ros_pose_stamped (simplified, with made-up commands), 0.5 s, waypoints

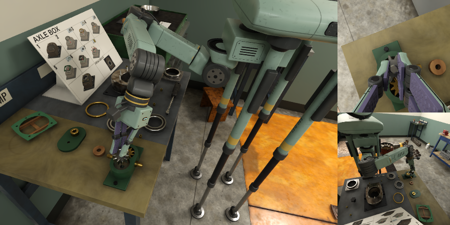R 524 393 114, 22 36 -91, 85 -52 0, 11. Base. Camera 404 727 573, 0 -74 -67, -99 -8 10
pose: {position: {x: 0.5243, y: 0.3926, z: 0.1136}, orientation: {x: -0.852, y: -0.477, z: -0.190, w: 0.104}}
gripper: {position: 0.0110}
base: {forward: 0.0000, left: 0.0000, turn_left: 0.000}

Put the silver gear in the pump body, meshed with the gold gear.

pose: {position: {x: 0.5240, y: 0.3923, z: 0.1038}, orientation: {x: -0.852, y: -0.477, z: -0.189, w: 0.104}}
gripper: {position: 0.0000}
base: {forward: -0.0002, left: -0.0001, turn_left: 0.000}
